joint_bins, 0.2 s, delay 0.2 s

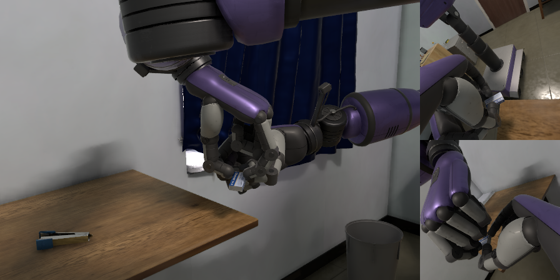R joints 61 -6 -85 67 -65 15 -161, 592 486 835, -54 79 -29, 83 56 -1, 10, tips 29 53 196, 31 104 198, 11 76 125, -17 71 111, -38 69 101. L joints 82 63 -83 95 120 -98 -109, 581 493 845, 0 -2 -100, 78 62 -2, 7, tips 30 -58 195, 31 -104 198, 11 -79 110, -17 -75 98, -39 -73 89. Torso joints 400. Camera -121 1027 1152, 81 -53 -25, -56 -83 -3

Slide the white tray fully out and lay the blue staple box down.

128 128 129 128 128 129 127 12 128 128 128 128 128 128 128 128 128 128 128 128 128 128 128 128 128 128 128 128 128 128 0 128 128 128 128 128 128 128 128 128 128 128 128 128 128 128 128
